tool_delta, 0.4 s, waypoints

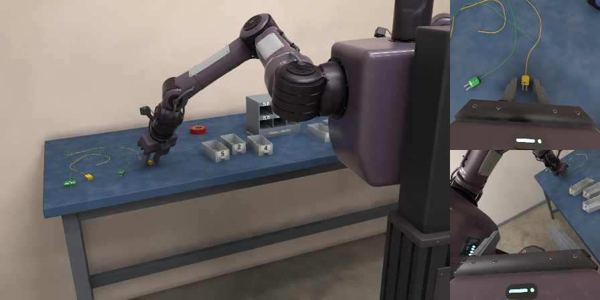R 358 273 1178, -80 48 -36, -19 37 91, 110. L -258 515 1313, -39 82 42, 74 0 68, 34. Camera 530, -1 35 94, 100 4 0

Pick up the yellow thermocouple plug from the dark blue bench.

R500500500 L500500501499500501466
